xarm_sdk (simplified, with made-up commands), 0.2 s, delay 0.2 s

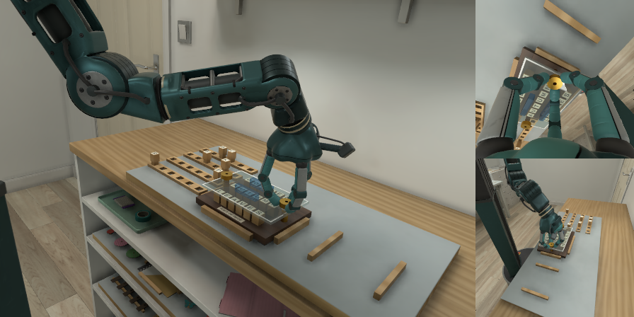R 196 -467 86, 0 1 -100, -79 62 1, 22, tips 0 -19 152, 17 10 153, -16 9 153. Base. Camera -396 -437 402, 92 11 -37, 14 -99 6
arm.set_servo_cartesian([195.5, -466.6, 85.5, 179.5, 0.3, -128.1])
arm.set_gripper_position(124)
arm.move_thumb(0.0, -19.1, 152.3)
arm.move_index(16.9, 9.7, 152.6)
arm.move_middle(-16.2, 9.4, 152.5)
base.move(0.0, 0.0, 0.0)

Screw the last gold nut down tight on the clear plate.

arm.set_servo_cartesian([195.4, -466.6, 86.7, 180.1, -0.2, -157.2])
arm.set_gripper_position(151)
arm.move_thumb(0.0, -21.4, 152.7)
arm.move_index(19.6, 11.2, 153.0)
arm.move_middle(-19.0, 10.8, 153.0)
